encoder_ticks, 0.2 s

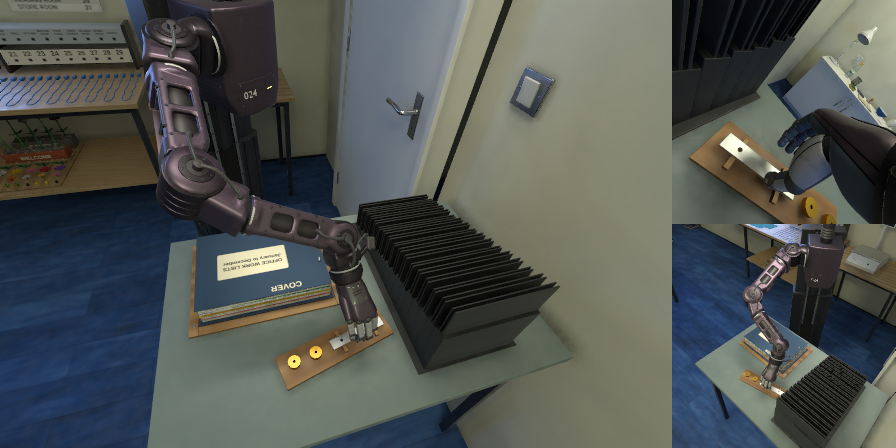R joints 68 37 -101 80 34 -59 93, 584 -206 62, 0 1 -100, 91 -42 0, 34, tips 12 16 105, 17 62 105, 3 63 105, -10 63 102, -23 64 92. Torso joints 737. Base. Camera 703 -518 660, -39 61 -70, 81 59 6
2825,2472,902,2953,2431,1381,3111,34,12,16,105,17,62,105,3,63,105,-10,63,102,-23,64,92,737,0,0,2048

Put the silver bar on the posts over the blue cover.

2794,2454,903,2909,2410,1411,3118,34,12,17,105,17,62,105,3,62,105,-10,63,102,-23,64,92,737,0,0,2048
